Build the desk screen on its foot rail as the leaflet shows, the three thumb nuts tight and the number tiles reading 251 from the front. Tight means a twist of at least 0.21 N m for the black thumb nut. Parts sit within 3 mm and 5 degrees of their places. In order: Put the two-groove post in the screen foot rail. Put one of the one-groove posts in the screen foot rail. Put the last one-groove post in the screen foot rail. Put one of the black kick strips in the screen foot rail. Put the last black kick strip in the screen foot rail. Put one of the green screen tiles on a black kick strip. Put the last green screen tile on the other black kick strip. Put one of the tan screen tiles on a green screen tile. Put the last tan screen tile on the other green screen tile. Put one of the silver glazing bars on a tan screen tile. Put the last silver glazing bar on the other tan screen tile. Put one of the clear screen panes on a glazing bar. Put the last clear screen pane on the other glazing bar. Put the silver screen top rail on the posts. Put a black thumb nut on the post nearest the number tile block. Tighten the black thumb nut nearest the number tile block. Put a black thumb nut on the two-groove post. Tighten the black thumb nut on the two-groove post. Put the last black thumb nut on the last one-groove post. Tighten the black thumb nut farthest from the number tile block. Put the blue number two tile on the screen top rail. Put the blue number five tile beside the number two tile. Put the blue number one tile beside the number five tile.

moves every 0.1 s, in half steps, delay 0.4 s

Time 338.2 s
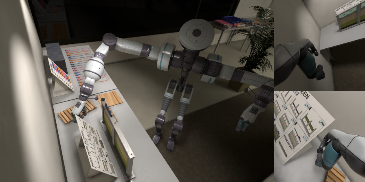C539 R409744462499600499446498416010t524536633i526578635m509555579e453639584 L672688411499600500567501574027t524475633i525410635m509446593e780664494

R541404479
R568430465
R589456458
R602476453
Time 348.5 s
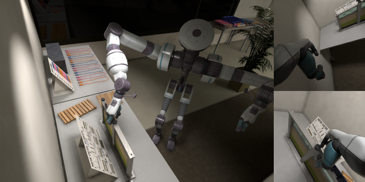C539 R475715437499600499446499416018t524531633i525584635m509554593e464612561 L672688411499600500567501574027t524475633i525410635m509446593e780664493

R536498483e507500475
R536500472t509500500
R533502464t509501500
R537504495t508503499
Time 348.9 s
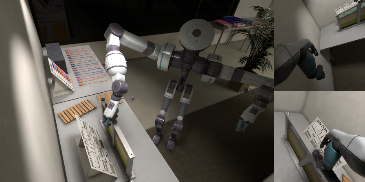C539 R475715431499600500446500416018t517531633i525585635m509554593e465611555 L671688411499600500567501574027t524475633i525410635m509446593e780664493

R536506535t503503498
R512500549t499501499
R482496534t497500500
R466496518
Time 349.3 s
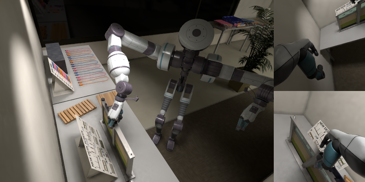C539 R483715427499600500446499416019t527531634i526585635m509554593e467610549 L672688411499600500567501574027t524475633i525410635m509446593e780664494

R466502516502500499500
R471502525i499495499
R472502527
R466500497i500495500
